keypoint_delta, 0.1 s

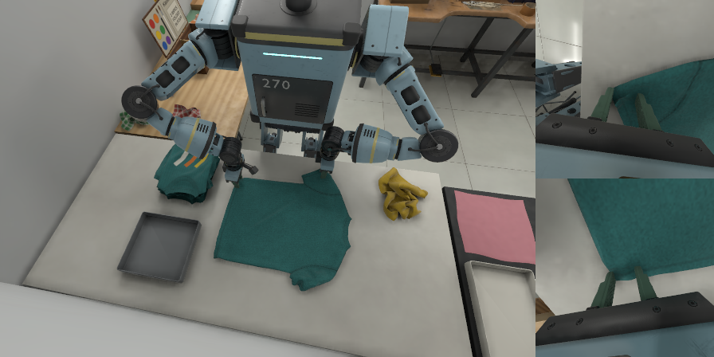R -155 924 549, -1 100 0, -20 -1 -98, 34. L 202 923 589, -1 100 1, -18 1 -98, 39. Base. Camera 1741, -3 86 52, 100 3 0

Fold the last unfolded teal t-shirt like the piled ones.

R500506501499500495501500503 L501507500499499501499499501 B500500500
